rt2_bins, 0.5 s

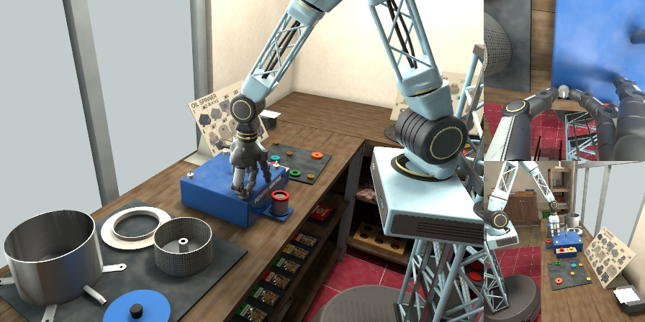R 552 37 132, 0 -1 -100, -28 -96 1, 17, tips 0 -22 175, 30 97 176, 0 18 177, -30 99 175. Base. Camera 375 1023 755, 17 -87 -46, -98 -20 1

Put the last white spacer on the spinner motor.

0 127 128 127 128 128 135 228 128 122 130 128 129 128 128 136 131 128 128 128 128 128 128
